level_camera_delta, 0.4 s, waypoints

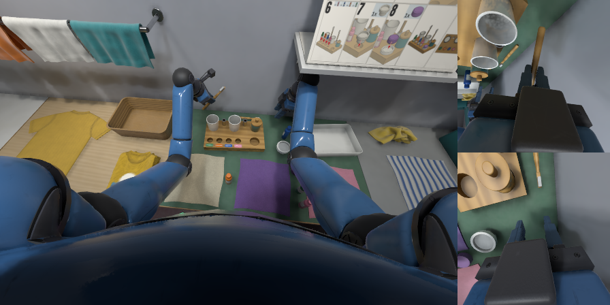R 257 607 563, -25 96 14, 10 -12 99, 41. L -87 545 592, 34 83 45, -46 -27 85, 12. Base. Camera 725, 0 88 47, 100 0 0

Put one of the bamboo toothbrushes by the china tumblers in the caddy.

R500500500 L521489484519480458488 B500500500
